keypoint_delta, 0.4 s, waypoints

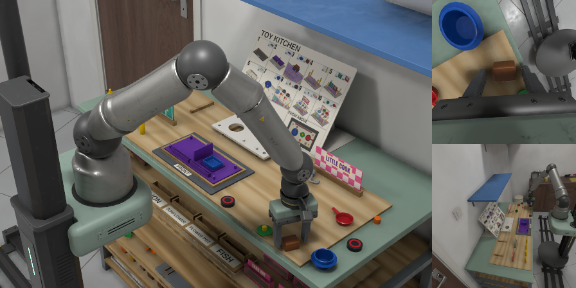R 186 1058 1177, 0 100 0, -95 1 -31, 63. Base. Camera 1094, 0 55 84, 100 0 0

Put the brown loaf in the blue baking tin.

R500501500462500488538499512 B500500500
